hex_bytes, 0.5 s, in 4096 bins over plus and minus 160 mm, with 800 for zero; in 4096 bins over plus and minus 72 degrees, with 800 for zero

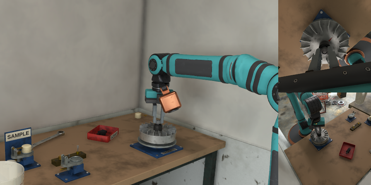R 98 440 1400, 0 100 0, 100 0 9, 18. Camera 559, 1 23 97, 100 -5 0

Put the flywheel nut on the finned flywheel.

7FF8018047F5802E22FFF
